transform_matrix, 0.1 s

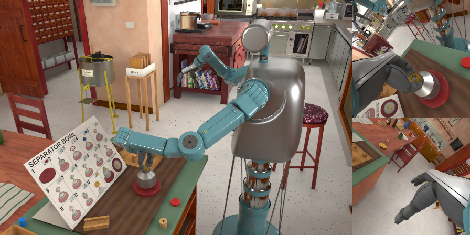R 487 -219 1130, 0 0 -100, 100 0 0, 96, tips 15 -12 123, 21 106 124, 4 106 125. L 465 373 937, 0 0 -100, 17 99 0, 30, tips 20 -22 125, 22 -68 126, 4 -67 125. Base. Camera -87 1302 1697, 36 -83 -44, -92 -39 -1
right matrix: -0.002 1.000 -0.002 0.487 1.000 0.002 0.000 -0.219 0.000 -0.002 -1.000 1.130; gripper: 0.096; thumb: 0.015 -0.012 0.123; index: 0.021 0.106 0.124; middle: 0.004 0.106 0.125
left matrix: -0.985 0.171 0.000 0.465 0.171 0.985 -0.003 0.373 -0.001 -0.003 -1.000 0.937; gripper: 0.030; thumb: 0.020 -0.022 0.125; index: 0.022 -0.068 0.126; middle: 0.004 -0.067 0.125
base: 0.000 0.000 0.000

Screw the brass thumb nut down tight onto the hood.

right matrix: -0.002 1.000 -0.002 0.486 1.000 0.002 0.000 -0.219 0.000 -0.002 -1.000 1.130
left matrix: -0.984 0.179 0.000 0.465 0.179 0.984 -0.003 0.373 -0.001 -0.003 -1.000 0.937; gripper: 0.033; thumb: 0.019 -0.020 0.125; index: 0.022 -0.070 0.126; middle: 0.004 -0.068 0.125
